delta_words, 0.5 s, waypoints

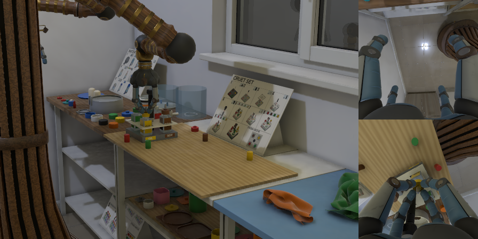R -146 546 2281, 0 100 0, -73 0 69, 24, tips 0 -22 179, 22 0 179, 0 22 179, -21 0 179. L -772 389 2687, 0 100 0, 94 0 -33, 195, tips 0 110 179, 110 0 179, 0 -110 179, -110 0 179. Base. Camera 698, 0 25 97, 100 0 0

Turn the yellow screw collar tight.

R left 1 down 5 cw 33 open 1t500500499i500500500m500500500r499501500 L near 1 cw 1 B500500500
